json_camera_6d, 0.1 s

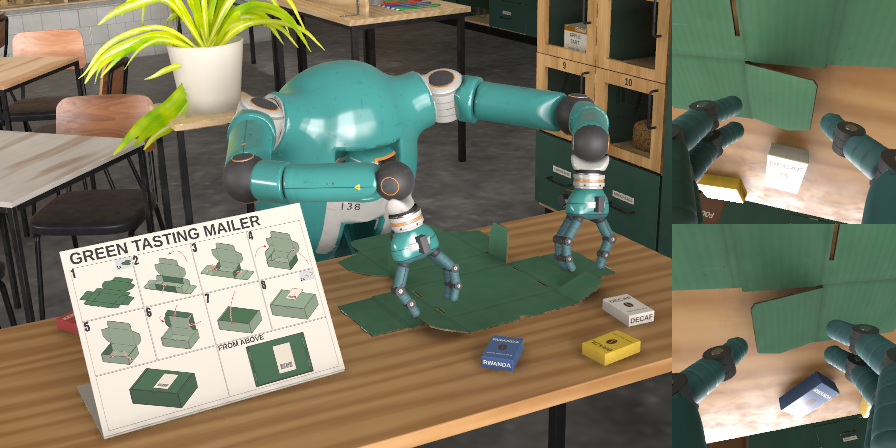R 175 141 1843, 30 93 22, 86 -36 35, 62, tips 0 -38 145, 12 41 147, -12 41 147. L 489 75 1976, -2 100 10, 91 -2 41, 61, tips 0 38 145, 12 -40 146, -12 -41 147. Base. Camera 1608, -5 -94 -34
{"right": {"position": [0.175, 0.141, 1.843], "rotation": [-0.407, -0.081, 0.910, 0.862, -0.362, 0.354], "gripper": 0.062, "thumb": [0.000, -0.038, 0.145], "index": [0.012, 0.041, 0.147], "middle": [-0.012, 0.041, 0.147]}, "left": {"position": [0.489, 0.075, 1.976], "rotation": [-0.412, -0.097, 0.906, 0.911, -0.017, 0.412], "gripper": 0.061, "thumb": [0.000, 0.038, 0.145], "index": [0.012, -0.040, 0.146], "middle": [-0.012, -0.041, 0.147]}, "base": [0.000, 0.000, 0.000]}

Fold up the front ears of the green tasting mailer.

{"right": {"position": [0.175, 0.170, 1.851], "rotation": [-0.405, -0.079, 0.911, 0.879, -0.307, 0.365], "gripper": 0.066, "thumb": [0.000, -0.042, 0.145], "index": [0.012, 0.041, 0.147], "middle": [-0.012, 0.041, 0.147]}, "left": {"position": [0.493, 0.103, 1.986], "rotation": [-0.412, -0.099, 0.906, 0.911, -0.074, 0.407], "gripper": 0.065, "thumb": [0.000, 0.041, 0.145], "index": [0.012, -0.041, 0.146], "middle": [-0.012, -0.041, 0.146]}, "base": [0.000, 0.000, 0.000]}
